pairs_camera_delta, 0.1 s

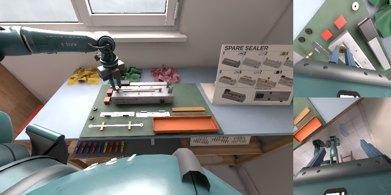R 419 19 169, -1 71 71, 95 22 -21, 110. L -152 -54 534, 0 70 72, 78 -45 44, 19. Base. Head 18 45. Camera 438, 0 -71 -71

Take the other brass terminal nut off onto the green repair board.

R: position x=+0 y=+0 z=+0 | L: position x=+0 y=-1 z=-1 rotation rx=-0.1 ry=-16.1 rz=-16.1 grip=-19 | base forward=+0 left=+0 turn_left=+0.0 | head pan=-0.1 tilt=-0.1
